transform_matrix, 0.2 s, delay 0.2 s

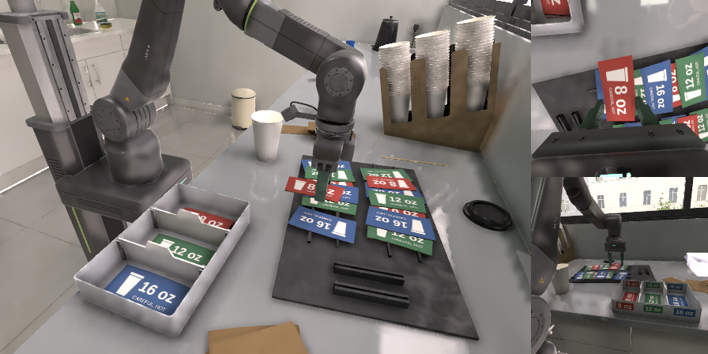R 608 -97 91, 1 0 -100, 4 100 0, 56. Base. Camera 630 -626 448, -22 80 -55, 96 29 4
matrix: -0.999 0.044 0.007 0.608 0.044 0.999 0.000 -0.097 -0.007 0.000 -1.000 0.091; gripper: 0.056
base: 0.000 0.000 0.000

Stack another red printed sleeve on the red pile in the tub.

matrix: -0.999 0.054 0.007 0.519 0.054 0.999 0.001 -0.138 -0.007 0.002 -1.000 0.099; gripper: 0.054
